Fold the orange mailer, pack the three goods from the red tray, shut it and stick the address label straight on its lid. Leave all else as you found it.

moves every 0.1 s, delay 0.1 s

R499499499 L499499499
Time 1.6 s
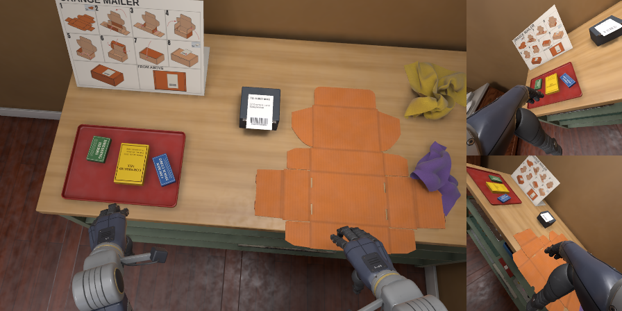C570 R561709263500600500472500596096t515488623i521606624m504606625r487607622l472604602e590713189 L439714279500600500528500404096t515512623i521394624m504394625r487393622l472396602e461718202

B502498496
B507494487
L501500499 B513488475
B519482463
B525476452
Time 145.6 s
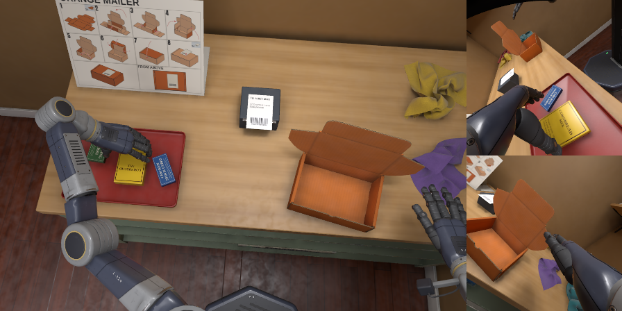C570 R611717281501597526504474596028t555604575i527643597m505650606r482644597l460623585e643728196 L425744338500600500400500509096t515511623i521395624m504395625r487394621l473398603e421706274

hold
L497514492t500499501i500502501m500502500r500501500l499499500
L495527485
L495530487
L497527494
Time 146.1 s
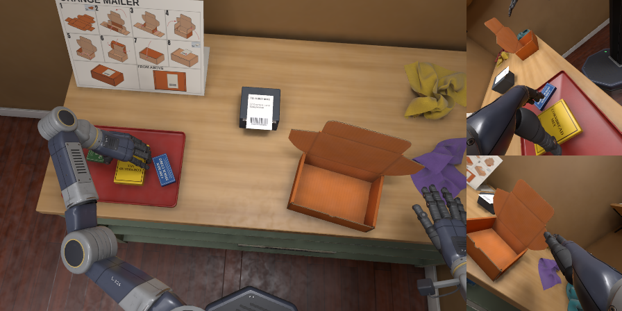C570 R611717281501597526504474596028t555604575i527643597m505650606r482644597l460623585e643728196 L424752334499600500400500508096t515511623i521397625m504396625r487395621l472397603e419711270

L499522497500501500500
L500517499
L500513499
L500511498e500501499
L500506498e499499499
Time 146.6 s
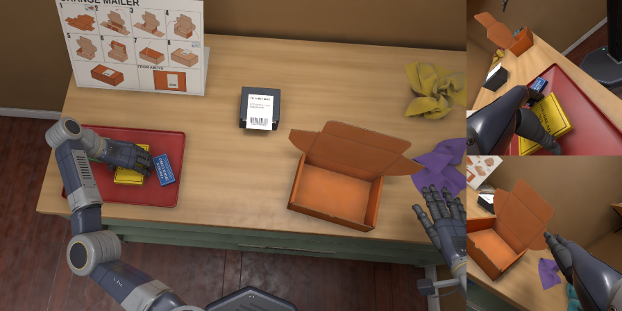C570 R611717281501597526504474596028t555604575i527643597m505650606r482644597l460623585e643728196 L423763334500600500400500509096t515510623i521398625m504396625r487395621l472397603e420717269

Le500500501
hold
Li500499499
hold
Li500498499
hold
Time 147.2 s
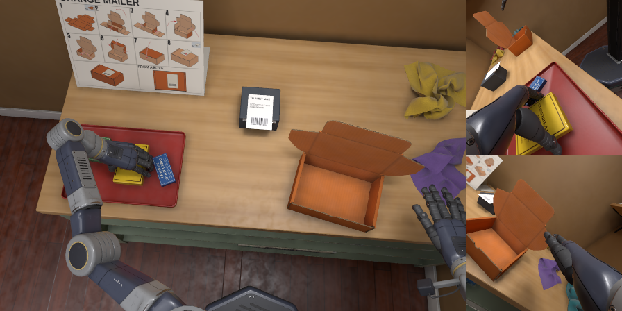C570 R611717281501597526504474596028t555604575i527643597m505650606r482644597l460623585e644728196 L423764334500600500400500509096t515510623i521399626m504396625r487395621l472397603e420717269

L500499500i500496499
hold
L500499499i500496499
Li500499500
Li500501500
Lt500494501i500504501m500505500r500506500l501502501
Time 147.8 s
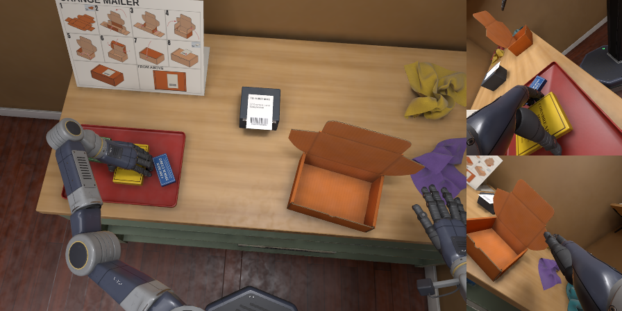C570 R611717281501597526504474596028t555604575i527643597m505650606r482644597l460623585e644728196 L423764334500600500400500509096t515510623i521395624m504396625r487395621l472397603e420716269

Li500504500
Lt500499501i500497499m500505500r500506500
Lm500505500r500506500
Lm500505500r500506500
Lm500505500r500506500
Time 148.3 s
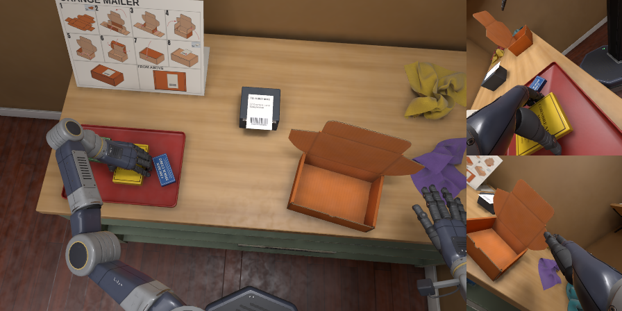C570 R611717281501597526504474596028t555604575i527643597m505650606r482644597l460623585e644728196 L423764334500600500400500509093t515509624i521399626m504403625r487404621l472399604e420716269

Lm500505500r500501500
Lm500505500
Lt500498500m501500500l500502501
Lt500487503i500503501m500502500r500501500l500507503
Lt500477504i500508502m500505500r500502500
Lt500472503i500511503m500508500r500503500
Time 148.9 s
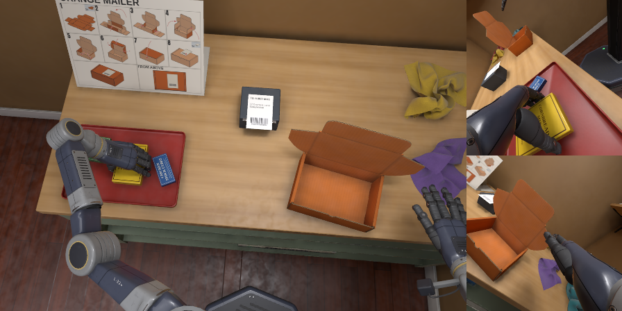C570 R611717281501597526504474596028t555604575i527643597m505650606r482644597l460623585e644728196 L423764334500600500400500509088t515507625i521399626m504407625r487407621l472402605e420716269

L501492499t500475502m500510499r500505501
L501479499i500510502m500511499
L503469499501499500500r501506501
L507468497500497500500t499477502r501505500
L518474496500494500500
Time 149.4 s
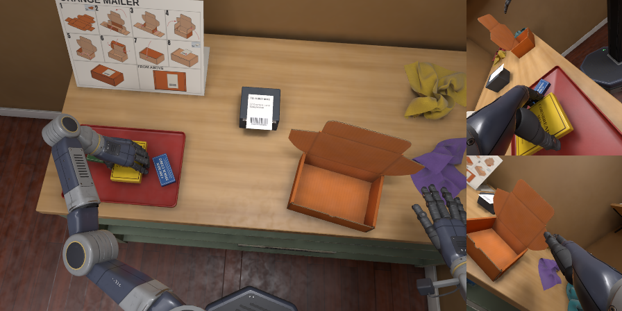C570 R611717281501597526504474596028t555604575i527643597m505650606r482644597l460623585e644728196 L423756334499600500400499509084t516503625i521402627m504407625r487407622l472406607e419714269

L533483495500489500500e493512482
L544490493500484499500
L549492492500482499500
L550492493501482500500
L550493493501482500500e501517488
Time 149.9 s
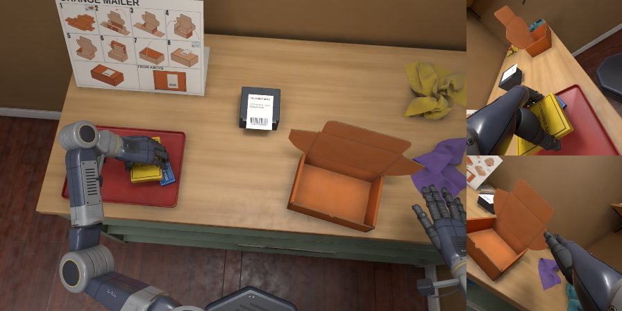C570 R611717281501597526504474596028t555604575i527643597m505650606r482644597l460623585e644728196 L442748332499600499401499485084t516504625i521402627m504407625r487407622l472406607e416721260

L550493493500482499500e502513492
L550493492500482499500e504511496
L550493493500482499500e505509501
L550493493500482499500e506506506
L550493493500482499500e507502511
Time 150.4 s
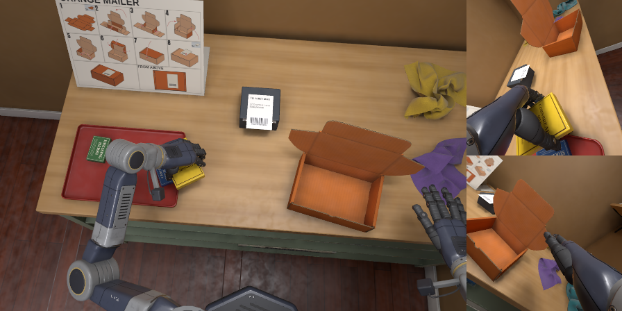C570 R611717281501597526504474596028t555604575i527643597m505650606r482644597l460623585e643728196 L469744328499600500412499452084t516504625i521402627m504407625r487407622l472406607e418728257

L549492493501482500500
L549493492501482500500
L549493492500481500500
L549493493500481499500t498477502r500504500
L549493493500482499500e525485537
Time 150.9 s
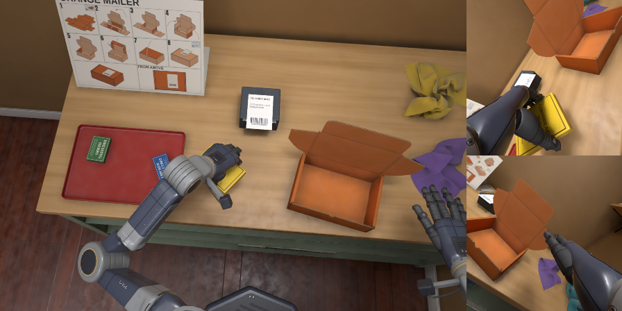C570 R611717281501597526504474596028t555604575i527643597m505650606r482644597l460623585e643728196 L497741325499600500434499425084t516504625i521402627m504407625r487407622l472406607e424727267

L549493493500482500500e532481541
L550492493500482500500e541482542
L550494492500484500500e546484538
R500499499 L549495492500487500500e549486532
L550497492501491500500e551487526
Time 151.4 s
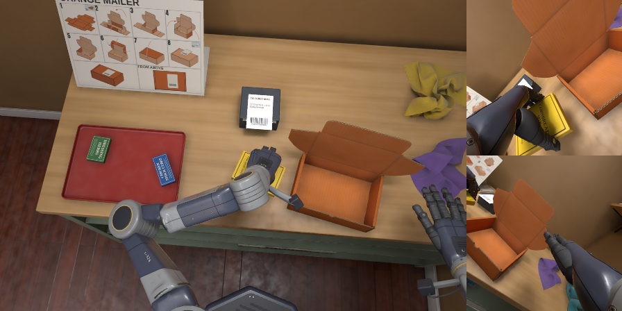C570 R611717281501597526504474596028t555604575i527643597m505650606r482644597l460623585e643728196 L525738321499600500462499407084t515504625i521402627m504407625r487407622l472406607e444718289

L550499491e550488520
L550500491500499500500e549492514
L550501491e550494509
L550502490e547492506
L550502490e548492502
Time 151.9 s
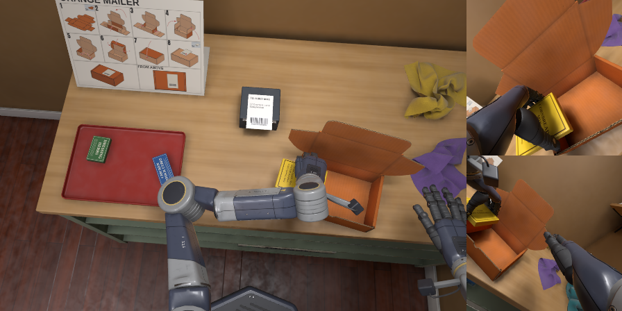C570 R612717281501597526504474596028t555604575i527643597m505650606r482644597l460623585e643727196 L554738317499600500470499405084t515504625i521402627m504407625r487407622l472406607e472713299

L546503492e545495498
L539507493e536498496
L527515495e524505495
L512524497e508512496
L502531499e498515497
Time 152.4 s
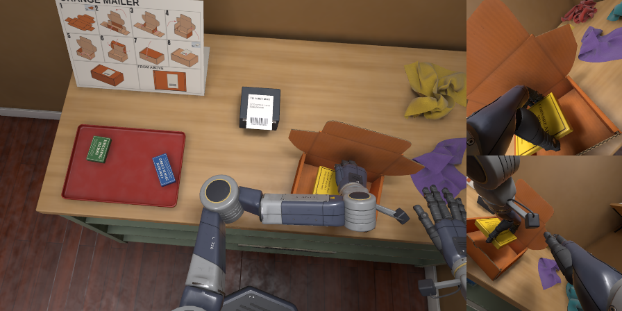C570 R612717281501596526504474596028t555604575i527643597m505650606r482644597l460623585e644728196 L577742313499600500470499405084t515504625i521402627m504407625r487407622l472406607e494711298

L498533500e495516497
L498530500
L498526499
L498520499
L499515500
